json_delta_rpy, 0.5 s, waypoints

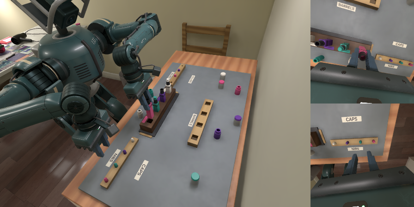R 419 -321 142, -1 0 -100, 17 -99 0, 28. L 463 -94 141, 26 1 -97, 1 -100 -1, 20. Base. Camera 752 -512 604, -39 63 -67, 89 43 -11

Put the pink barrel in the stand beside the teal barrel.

{"right": {"position": {"x": 0.3, "y": 0.0, "z": 0.1}, "rotation": {"roll": 0.0, "pitch": -0.1, "yaw": -0.3}}, "left": {"position": {"x": -2.7, "y": -3.5, "z": -16.0}, "rotation": {"roll": -0.1, "pitch": 0.1, "yaw": 0.0}, "grip": 0.08}, "base": {"forward": -0.4, "left": 0.4, "turn_left": 0.0}}
